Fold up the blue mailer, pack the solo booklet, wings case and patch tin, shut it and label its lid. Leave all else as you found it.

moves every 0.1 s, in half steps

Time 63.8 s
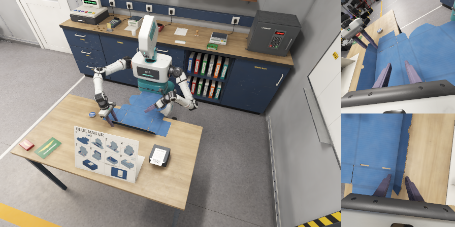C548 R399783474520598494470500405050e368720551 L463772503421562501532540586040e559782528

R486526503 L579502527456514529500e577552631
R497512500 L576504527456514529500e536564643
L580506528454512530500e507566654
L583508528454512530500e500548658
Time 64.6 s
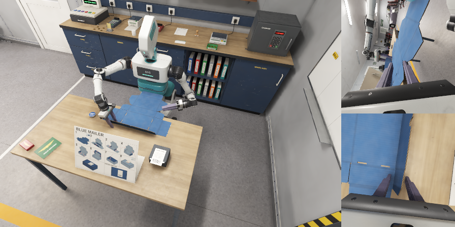C548 R398786474520598493470500405050e367722552 L493779513402519489514592535036e560802587

L503556509474506517500
R500502500 L499522504
hold
hold
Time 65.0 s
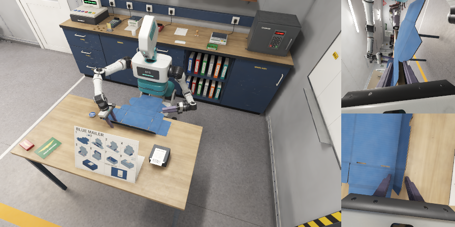C548 R398786474520598493470500405050e367722552 L494786515401510489507597524036e554804593

L470502498
L441502493
L427500490
R501504501 L425500492
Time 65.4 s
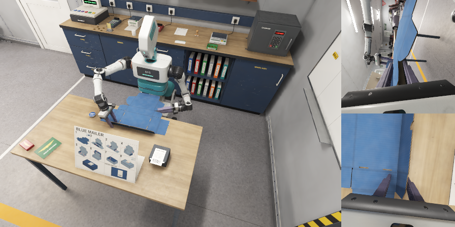C548 R398786474520598494470500405050e367722552 L484787514401511490508597524036e551806591

L428498492
L435496493499500501464
R501502499 L461492494487500504500
R501498501 L486486497479498507500
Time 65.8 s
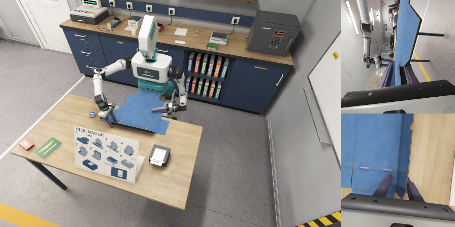C548 R398786474520598494470500405050e367722552 L471786512401508489506598518031e545808589

R500484506 L499486499491498503500
R500468514e491476511 L500486497510500499500e502500487
R499466534 L499486496528500492500e513500468
R499472551 L499482493540500487500e526498450
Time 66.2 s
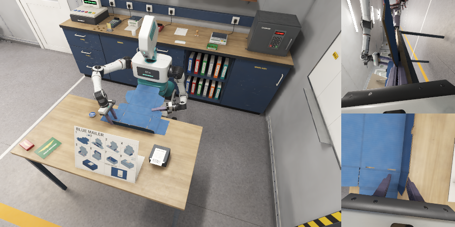C548 R398780480520598493469499405050e364718555 L471782511401512490508596528003e545808586

R509476555503500500500 L496478490550500482500e535494430
R523476550504498501500 L496478487557500481500e534488414
R542480540504498501500 L496478482561498480500e531482403
R556482529506498503500 L493480479563498478500e524474396
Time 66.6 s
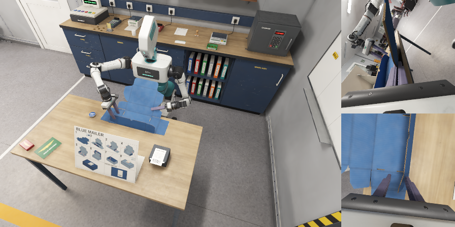C548 R403775489517598494469500405051e358714560 L470777509403526500520574565003e552806569

R566490514507498502500 L491482473563498476500e517468391
R567496497507498502500 L488484473561498477500e506464397
R561504480504498501500 L488488473561498477500
R552510464504498501500 L489490472563498478500
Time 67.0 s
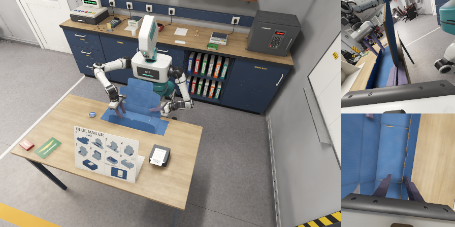C548 R416774487515599498470503405051e367711554 L468773503409538515529533590003e554798547

R536516454 L491494470563498478500
R526520455503500500460 L492498472557498478500
R521514502509500492460 L495500483534498486500
R520504553517500480460 L497502494511498495500
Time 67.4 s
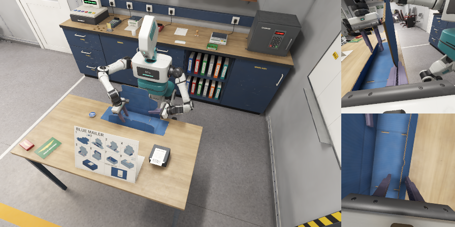C548 R422777484518598503470509405043e376714548 L467772499413540529531498595003e552791534

R511500578520502475500
R499500576520502475468
R466502566508502470500
R427506554494504465500
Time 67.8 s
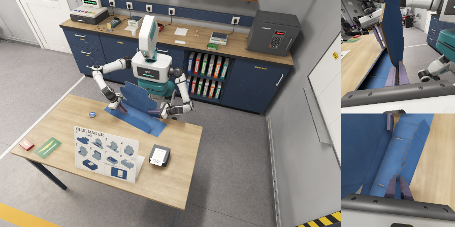C548 R418775498538592508471520406013e361718556 L466773499414540531533498594007e551790533

R392510546486508466500e391540611
R376518542486508469500 L504500490499492499500
R386526546486508474500 L512500489
R417524558483504477500 L510500490
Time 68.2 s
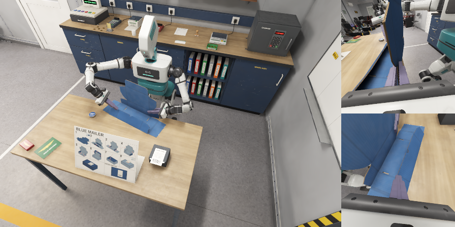C548 R399773507561579493470514406000e341727581 L465772499413540530533499595007e551790533

R452528583480502488500
R488530603480502500500
R518530591486500505500 L510502490
R540532559494498506500
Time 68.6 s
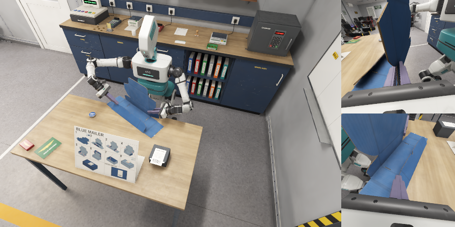C548 R399774521565573478468500405000e334732607 L465772500413540530533499594011e551791533

R563532519 L509502489
R579534496e507498446
R565534490e505498451
R545536495
